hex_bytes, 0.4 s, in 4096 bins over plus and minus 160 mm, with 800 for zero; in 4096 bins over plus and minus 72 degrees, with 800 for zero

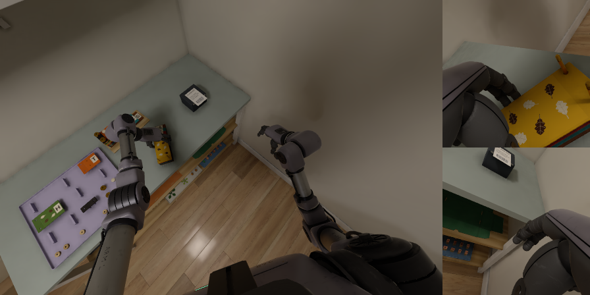R 213 638 271, 0 100 0, -44 0 90, 88, tips 15 -4 125, 25 98 125, 5 99 125, -11 40 66, -27 37 59. L -328 745 307, 0 100 0, -94 0 -33, 70, tips 14 -4 124, 24 -90 126, 5 -90 125, -12 -43 56, -28 -40 51. Base. Head -17 69. Camera 784, 0 93 36, 100 0 0

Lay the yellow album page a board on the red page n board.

80080080080080080015A8008008008008008008008008008008008008008008007FF7FF8038008008003927FA8C97FE80178F80380078E808800800800800800800800800800800800
